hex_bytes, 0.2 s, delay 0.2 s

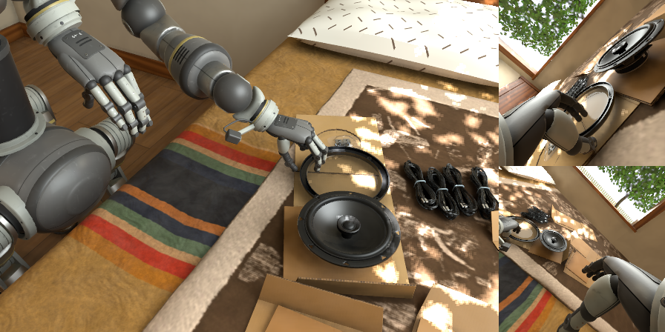R -184 346 518, 0 100 0, 87 0 -49, 81, tips 13 -10 103, 18 89 104, 3 90 105, -11 90 102, -24 88 86. L 103 595 692, 31 95 -8, -91 32 25, 34, tips 13 -16 105, 20 -62 106, 5 -62 105, -8 -34 56, -18 -33 50. Camera 629, -1 65 76, 100 1 0

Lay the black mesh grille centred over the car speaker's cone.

8008008008008008000008008008008008008008008008008008008008008008008067F782A800800800C0E8017E2800800831800800828800800800800800800800
